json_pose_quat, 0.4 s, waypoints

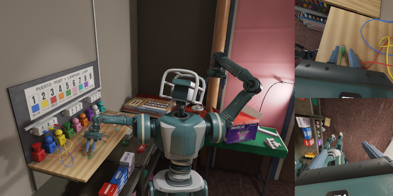R 303 -285 415, 0 0 -100, 0 -100 0, 110. L 119 559 52, -56 19 -81, 33 94 -1, 30. Base. Camera -990 238 827, 94 -4 -35, -5 -100 0
{"right": {"position": [0.303, -0.285, 0.415], "rotation": [0.000, -1.000, 0.001, -0.001], "gripper": 0.110}, "left": {"position": [0.119, 0.559, 0.052], "rotation": [0.307, -0.161, -0.937, -0.047], "gripper": 0.030}, "base": [0.000, 0.000, 0.000]}

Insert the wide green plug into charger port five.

{"right": {"position": [0.303, -0.286, 0.415]}, "left": {"position": [0.117, 0.560, 0.019], "rotation": [0.310, -0.170, -0.934, -0.049]}}
